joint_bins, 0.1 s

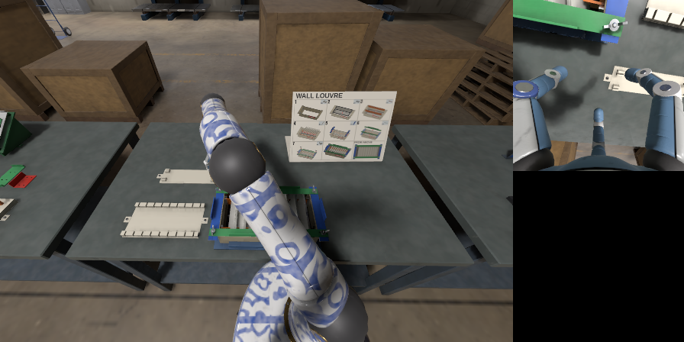R joints -50 45 -35 69 26 73 -54, 549 283 983, 0 1 -100, 36 93 1, 90, tips 0 -57 147, 44 26 147, -44 25 147. Torso joints 522. Base. Head 0 49. Camera 18 151 1544, 66 0 -75, 0 -100 0

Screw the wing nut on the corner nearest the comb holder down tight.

128 128 128 128 128 128 128 128 128 130 128 126 127 128 130 127 128 128 128 128 128 128 128
